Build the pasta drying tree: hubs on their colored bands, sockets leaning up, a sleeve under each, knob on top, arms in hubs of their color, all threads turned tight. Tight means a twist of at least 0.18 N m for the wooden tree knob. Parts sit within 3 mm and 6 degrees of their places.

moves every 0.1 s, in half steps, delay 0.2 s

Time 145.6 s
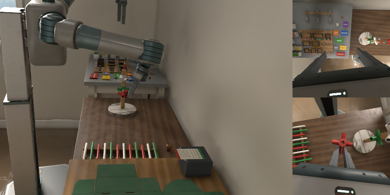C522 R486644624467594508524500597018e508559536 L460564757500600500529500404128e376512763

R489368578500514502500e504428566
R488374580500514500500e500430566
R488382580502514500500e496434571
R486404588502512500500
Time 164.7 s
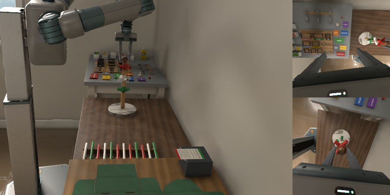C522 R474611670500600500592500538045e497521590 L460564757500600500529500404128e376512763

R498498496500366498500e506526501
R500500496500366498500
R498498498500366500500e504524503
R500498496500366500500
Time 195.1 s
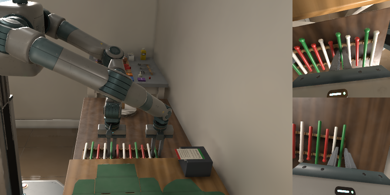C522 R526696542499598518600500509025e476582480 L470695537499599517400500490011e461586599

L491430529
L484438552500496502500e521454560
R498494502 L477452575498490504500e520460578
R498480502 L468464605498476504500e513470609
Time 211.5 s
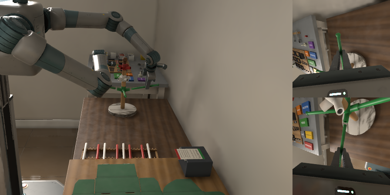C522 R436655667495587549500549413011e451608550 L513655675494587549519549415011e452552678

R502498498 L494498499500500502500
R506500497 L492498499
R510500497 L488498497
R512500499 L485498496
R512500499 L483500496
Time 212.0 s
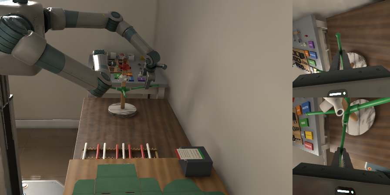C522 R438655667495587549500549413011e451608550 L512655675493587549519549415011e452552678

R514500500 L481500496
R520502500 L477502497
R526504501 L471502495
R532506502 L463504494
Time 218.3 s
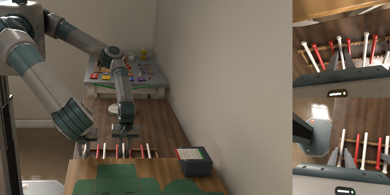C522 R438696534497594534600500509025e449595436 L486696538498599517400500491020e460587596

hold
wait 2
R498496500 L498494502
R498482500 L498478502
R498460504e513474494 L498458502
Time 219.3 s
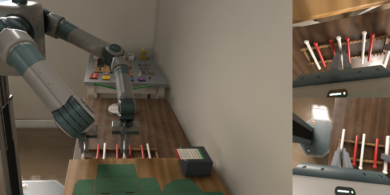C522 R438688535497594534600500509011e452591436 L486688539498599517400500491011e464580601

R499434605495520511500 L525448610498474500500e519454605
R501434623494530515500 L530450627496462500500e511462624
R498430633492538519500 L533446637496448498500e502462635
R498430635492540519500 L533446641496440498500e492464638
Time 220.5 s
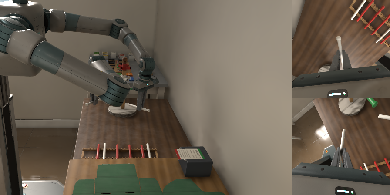C522 R439649601486593533581530449011e475592501 L504658606492600504445500416011e458557667

R500428637510546519500 L531446641499436494500e451474578
R502430633512544517500 L527446642501436494500e452478570
R504440620512536513500 L519446643501436494500e452476566
R509458604509526509500 L513444641501436494500e449478563
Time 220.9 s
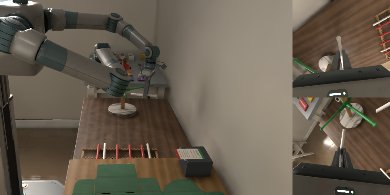C522 R439636627485590541559542431011e473591521 L511649633495600500483500401011e449552683

R520490582507516505500 L505446642502436496500e447476559
R528518565504508503500 L499444643502436496500e446476555
R529534543504504502500 L491446644503438496500e448478551
R523534523 L483448641503444496500e445480549
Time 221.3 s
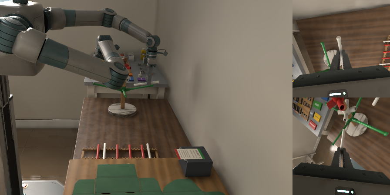C522 R442631646486587547545548425011e469590534 L514639660498600499524499403011e438547695

R513522508 L477456626503456496500
L472466604502470498500
R498500498500500498500 L462496571502484500500
L457522542502492500500
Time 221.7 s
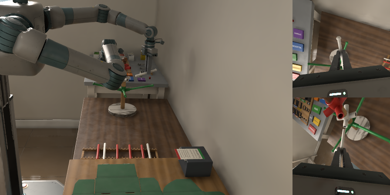C522 R446636651486586549544549425011e468593535 L511631685501600500555500416011e428543704

L459538511
R500498498 L471536495
L483522490
hold
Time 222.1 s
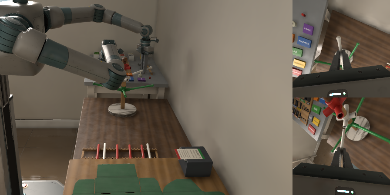C522 R446636651487586548544549425011e468592535 L504634692501600501559500420011e422546709

hold
hold
hold
hold
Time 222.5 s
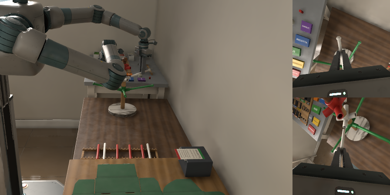C522 R446636651487586548544549425011e468592535 L503637692501600501559500419011e421546709

R498498496 L497496494
R497498494 L497496492
hold
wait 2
R500498498 L493498495500498500500
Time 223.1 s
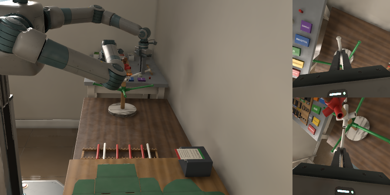C522 R446636650487586548544549425011e468592535 L503637691501600501559500419011e421546709

R504498498500498500500 L489500493
R506498501 L487500492500498500500
R508500503 L487500492
R509500505 L487500490
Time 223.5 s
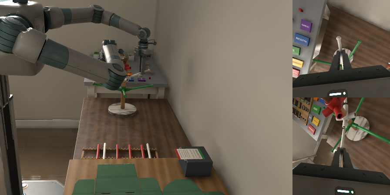C522 R447636650486587548545549425011e468592535 L502637690501600501560500420011e421547709

R511502507 L484500488
R515502510 L480502484
R520504516 L476502481
R526506517 L471504477e491500505
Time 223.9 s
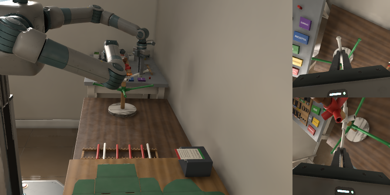C522 R449637652486586548545549425011e468592536 L500637689502600501560500420011e419547710

R528506519 L469506476e491500505
R524506515 L474506481e494498503
R517504510 L482504486
L487502490
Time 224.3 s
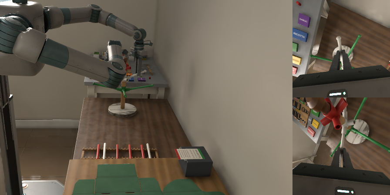C522 R453638655485587548545549425011e467591538 L496638686503600502560500420011e416546712

hold
hold
hold
R507486493502502498517
R508470479 L489500491497500504517
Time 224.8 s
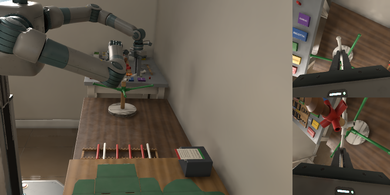C522 R453638655485587548545549425011e467591539 L496638686503600502560500420011e416546712

R505456455e524478463 L496486497
R508454433 L502466498
R522476419500496498500 L515440494
R538504411498490496500 L522432481
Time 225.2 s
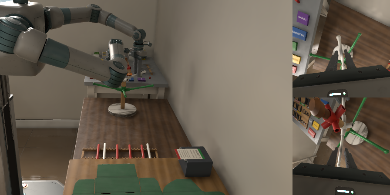C522 R455633651486586549544549425028e471588532 L495637685501600501560500420028e416545712

R556530397493480493500 L523440455500504500500
R566544383491470489497 L517456427500508500500
R573550372490460483500 L511468394500520502500e548480466
R575550368490456481500 L508476368500532502497e563480454
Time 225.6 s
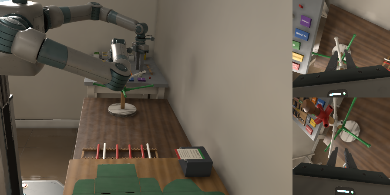C522 R463634634486588546552546428028e475589517 L499627681501600500559499419028e420541709

R574548366491456479500 L502484353498548504500e568484447
R576550366493456479500 L495494345497558504500
R577552368493456479500 L485506347497562506500
R577552370495458478500e497492410 L478518348499564506500
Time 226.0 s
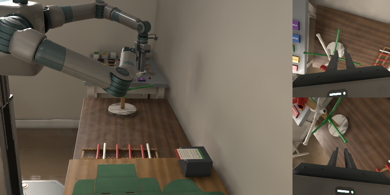C522 R477644610485592537575535443025e476587498 L501623657500600500539500408025e431538701

R577550372497458476500 L470530353499564506500
R579548370499458476500 L462540355499564506500e571516423
R577548370501458478500 L457548360499564506500
R577548372503458477500 L451554365501564506500
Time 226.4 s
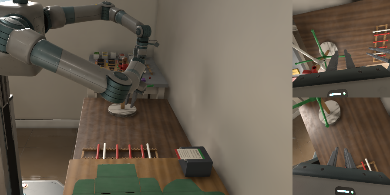C522 R491654586489594531591522465025e475586481 L497627629496600500500500400025e444540688

R577548372506458479500 L450560367501564506500
R578548376506460479500e473502427 L450562369500564504500
R573546384506464481500 L450562369500562504500
R562548398506472485500 L450562371502562504500
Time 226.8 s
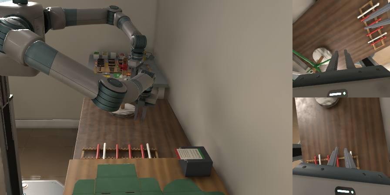C522 R506663562494595531599510491025e470587465 L488638605492600504459500409025e456546672

R547558422505482489500 L450562371502564504500e551544373
R533568444503490494500 L450562373504564503500e544540368
R516566470500494496500 L450562373504564503500e536544363
R507554487 L450562373504564503500e527552354
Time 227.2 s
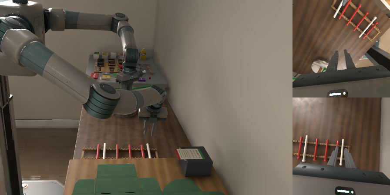C522 R517673545496594534600501508025e466590458 L479649580492599509426500432025e466553649

R500528500 L452560373504562502500e516550351
R498512502500500498500 L453560375504560502500e505550356
L456558382502550500500e496550366
L459558396502538500500e488550383
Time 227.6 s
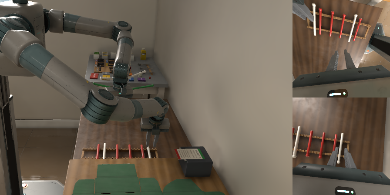C522 R519682542496594534599501510025e465594459 L470661557495599515406500467025e469562622

L470568421500524500500e483554409
L479576446500512500500
L487570473
L493552489498502498500
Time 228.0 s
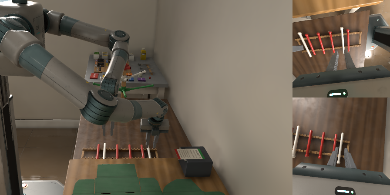C522 R519682542497594534600500510025e465594459 L464673539497598518401499489025e466572603

L498528498
hold
L498500502
hold
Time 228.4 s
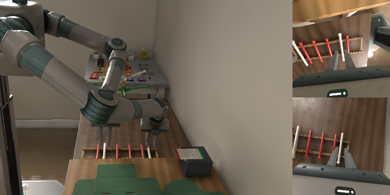C522 R519682542497594534600500510025e465594460 L463682536498598518400500491025e465577600

hold
hold
L498498500
R497496504
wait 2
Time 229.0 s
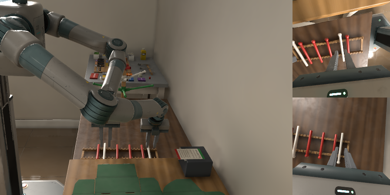C522 R519682542497594534600500510025e465594459 L463682536498598517400500491025e465577601

R498498502
hold
R498498502
hold
L496508502
L494526501
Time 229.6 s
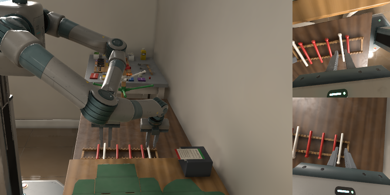C522 R519682542497594534600500510025e465594460 L463682536498598517400500491025e465577601

L494544499
L494558499e481558492
R496508500 L496556500e478564499
R496524498 L496546502
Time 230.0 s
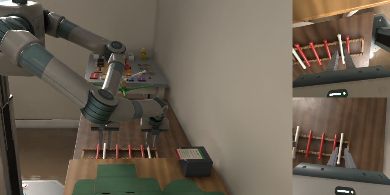C522 R519682542497594534600500510025e465594460 L462689536498598517400500491025e463583599

R494544499 L498526502
R494558497 L498512500
R494556499 L498502500500500498475
R496544500
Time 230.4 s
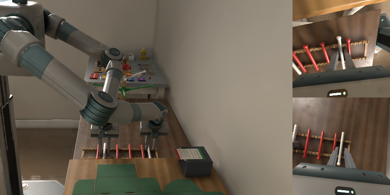C522 R518689542496594534600500510025e464598462 L462696536498598517400500490025e460590600

R498524502
R498510500
R498502500500502500475 L498488500
L498468500
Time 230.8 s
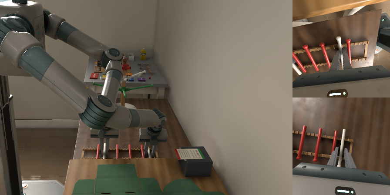C522 R518696542496594534600500510025e463601464 L462696536499598517400500490011e460590599

L497444508
L497422523
R498486502 L495416545500496502500
R498468502 L493420571500490502500e525444578
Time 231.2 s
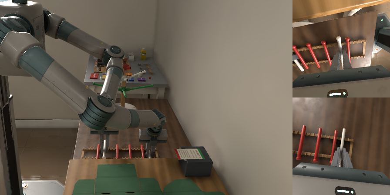C522 R518696542497594534600500509011e463601464 L462688537499599517400501491011e463585603

R497444508 L490426598500478502500e522444602
R494424519e517462490 L486426619498462500500
R489416540498496498500 L484422631498444500500
R484420564498494496500 L482420637496428500500
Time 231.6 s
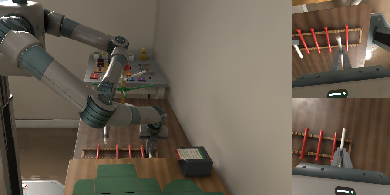C522 R518688543497594534600500509011e464597461 L461674553497599516402501478011e467574621

R479426589497490490500 L482420637498418500500
R477426612496484484500 L484420637498414498500
R475422624495478478500 L484420635498412498500e449452661
R475420630495474476500 L484420635498412498500e435448661
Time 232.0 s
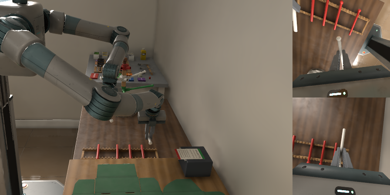C522 R515674557500595532599495515011e469591466 L458659577491599510424500435011e464566651

R473420630497474476500 L486420635498412498500e420448657
R473420630497474476500 L486420635500412498500e407450650
R473418630499474476500 L488420634500412496500e393452644
R475418630501472474500 L486422633502412496500e383452635
